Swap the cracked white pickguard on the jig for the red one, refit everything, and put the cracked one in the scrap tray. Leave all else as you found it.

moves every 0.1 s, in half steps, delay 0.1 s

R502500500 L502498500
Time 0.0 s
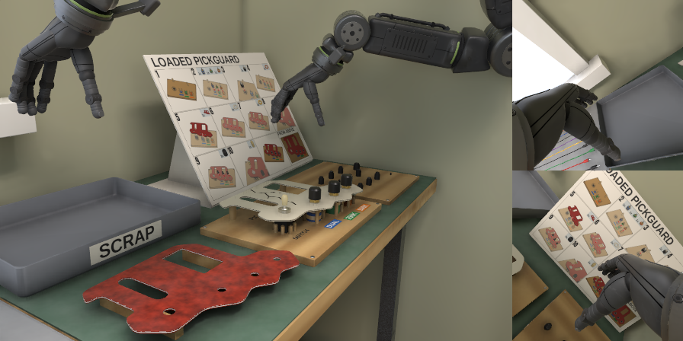C516 R523541483500600500407500538081t513490603i518589604m503590605r489590602l476588586e619503468 L441524397500600500593500462081t513510603i518411604m503411605r489410602l476412586e488473316

B498502496
B493509486
R502498498 B486518471
B479527456
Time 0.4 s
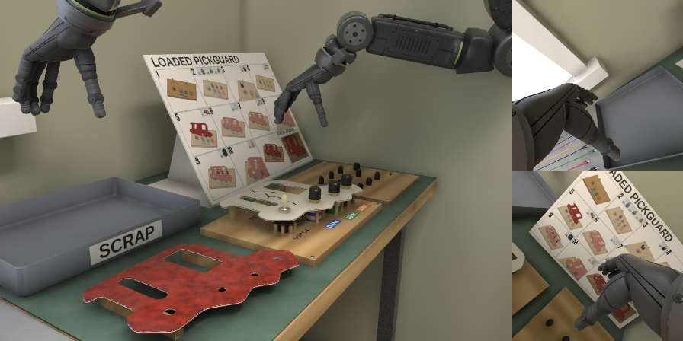C516 R525541483500600499408501540081t513490603i518589604m503590605r489590602l476588586e621503466 L442524399500600500592499460081t513510603i518411604m503411605r489410602l476412586e487473316

B473535444
B469542435
B466546428
B465548424
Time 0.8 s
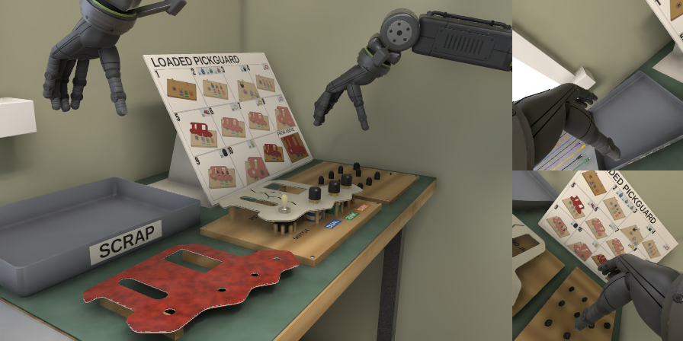C516 R546540472500600500416500555081t513490603i518589604m503590605r489590602l476588586e635503442 L450523403500600500584500445081t513510603i518411604m503411605r489410602l476412586e481472315

B465549423
B466547425
B468543431
B472538440
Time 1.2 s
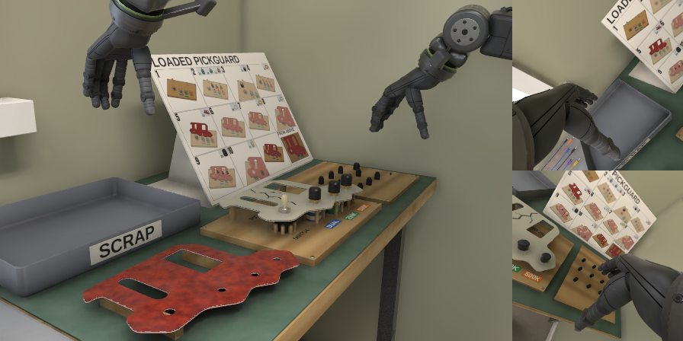C516 R567541457500600500428500570081t513490603i518589604m503590605r489590602l476588586e650503406 L458524407500600500572500430081t513510603i518411604m503411605r489410602l476412586e471473315

B477531451
B483522464
B489513479
hold
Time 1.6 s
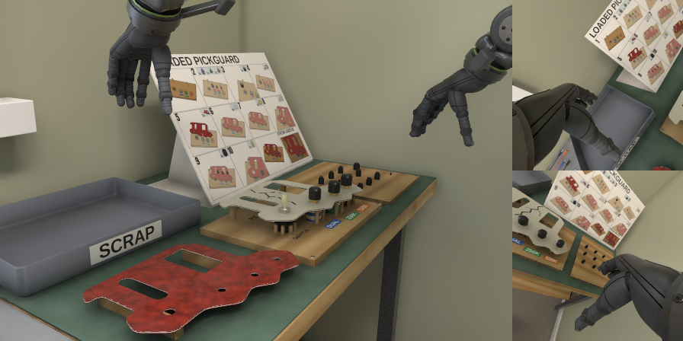C516 R580540441500600500440500580081t513490603i518589604m503590605r489590602l476588586e655503380 L466524408500600500560500420081t513510603i518411604m503411605r489410602l476412586e465473316

hold
hold
hold
hold
